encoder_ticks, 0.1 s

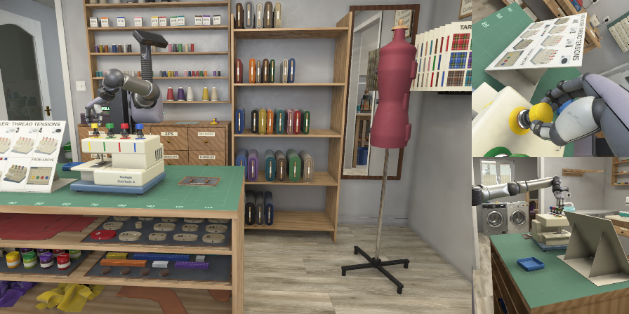R joints 102 55 -108 47 53 -98 82, 74 -686 259, 0 0 -100, -98 19 0, 20, tips 13 23 104, 19 56 105, 5 55 105, -9 34 54. Torso joints 792. Base. Camera 722 -1871 388, -7 98 -21, 100 8 0
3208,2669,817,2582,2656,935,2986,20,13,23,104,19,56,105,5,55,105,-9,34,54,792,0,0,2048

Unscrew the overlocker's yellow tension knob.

3201,2648,825,2622,2655,970,2939,4,17,57,88,17,40,99,5,38,97,-9,34,53,792,0,0,2048
